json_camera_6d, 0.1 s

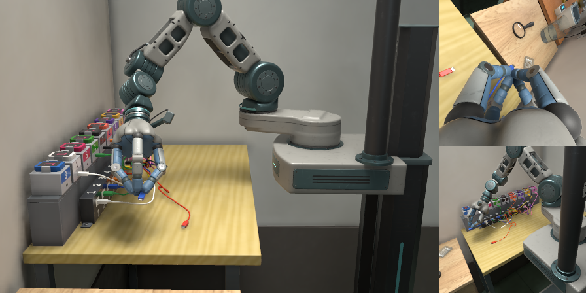R -177 85 991, 9 85 -51, -98 -1 -18, 8, tips 0 -17 157, 8 0 156, 0 10 158, -9 0 157. Base. Camera 479, 0 -96 -27
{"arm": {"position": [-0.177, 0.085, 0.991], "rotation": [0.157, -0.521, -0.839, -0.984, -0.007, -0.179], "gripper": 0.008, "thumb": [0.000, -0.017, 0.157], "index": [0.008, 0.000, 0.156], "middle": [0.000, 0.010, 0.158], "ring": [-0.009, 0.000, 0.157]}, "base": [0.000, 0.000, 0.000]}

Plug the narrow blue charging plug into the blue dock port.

{"arm": {"position": [-0.190, 0.083, 0.984], "rotation": [0.033, -0.524, -0.851, -0.999, -0.046, -0.010], "gripper": 0.000, "thumb": [0.000, 0.007, 0.143], "index": [-0.023, 0.000, 0.132], "middle": [0.000, -0.025, 0.132], "ring": [0.024, 0.000, 0.132]}, "base": [0.000, 0.000, 0.000]}
